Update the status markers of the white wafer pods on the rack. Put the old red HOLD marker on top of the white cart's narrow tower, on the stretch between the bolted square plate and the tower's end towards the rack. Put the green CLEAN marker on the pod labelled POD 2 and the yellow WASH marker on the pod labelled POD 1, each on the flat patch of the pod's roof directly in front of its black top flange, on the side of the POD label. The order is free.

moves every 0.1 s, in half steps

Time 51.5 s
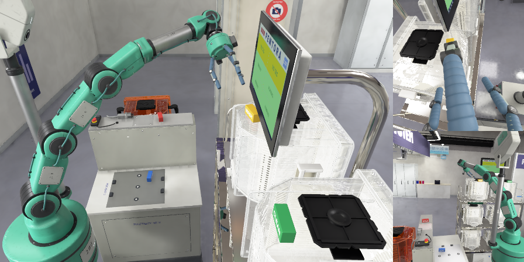C532 R537606511530558424430459442108e413600501

R444472498502490501500
R453482482502494501500
R469490484502496501500
hold
R498498499
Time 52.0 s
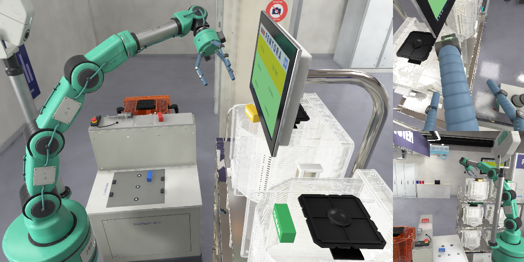C532 R526601509534559427434460437128e399591494

hold
hold
hold
R500500500
R500498500
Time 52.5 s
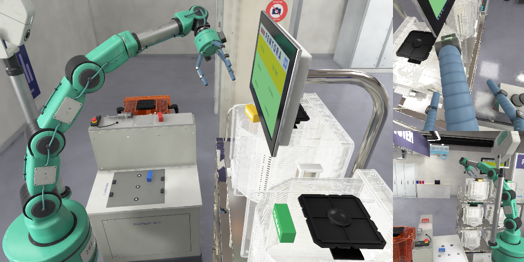C532 R527602509534559426434459437128e400591494

hold
R498498499
hold
hold
hold
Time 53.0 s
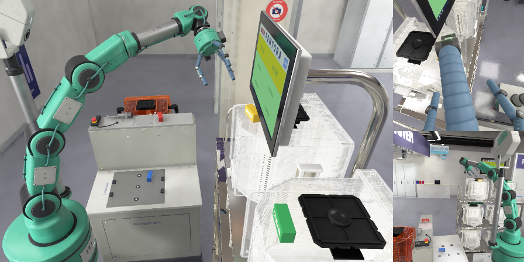C532 R526601509534559426434459437128e400591494

hold
hold
hold
hold
hold
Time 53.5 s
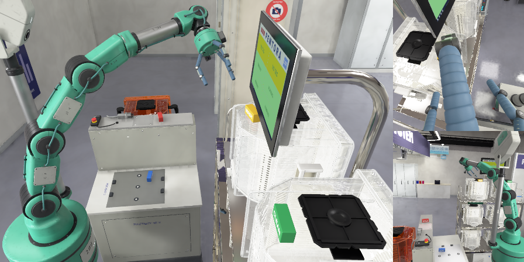C532 R526601509534559426434459437128e400591494

done
